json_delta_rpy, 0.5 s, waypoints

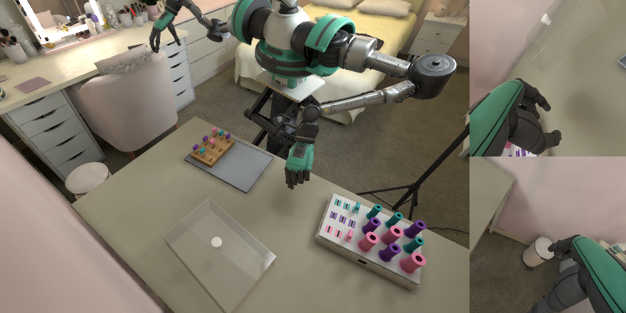R 382 -404 307, 0 0 -100, 100 0 0, 96, tips 15 -12 123, 21 106 124, 4 106 125, -13 107 122, -28 104 102. L 386 403 110, -6 21 -98, -94 -33 -1, 21, tips 15 -22 124, 15 -72 125, 6 -43 74, -10 -40 65, -21 -39 59. Base. Camera 823 643 719, -42 -54 -73, -78 63 -2

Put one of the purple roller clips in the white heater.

{"right": {"position": {"x": 0.1, "y": -0.2, "z": -0.1}}, "left": {"position": {"x": 31.4, "y": -197.3, "z": 0.9}, "rotation": {"roll": 1.0, "pitch": 1.0, "yaw": -1.7}, "thumb": {"thumb_x": -0.3, "thumb_y": 0.7, "thumb_z": 0.0}, "index": {"index_x": -0.1, "index_y": 1.0, "index_z": -0.1}, "middle": {"middle_x": -0.1, "middle_y": -0.2, "middle_z": 0.4}, "ring": {"ring_x": -0.2, "ring_y": 0.1, "ring_z": -0.1}, "little": {"little_x": -0.1, "little_y": 0.1, "little_z": -0.2}}}
